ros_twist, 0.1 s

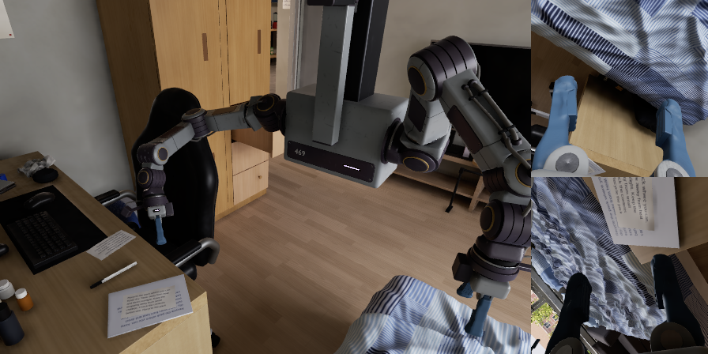R 427 -315 257, 35 54 -77, -41 -65 -64, 55. L 309 404 388, 5 -3 -100, 96 29 4, 72. Base. Camera 837 359 847, -71 -53 -47, -61 79 1

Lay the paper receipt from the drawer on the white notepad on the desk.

finished: true
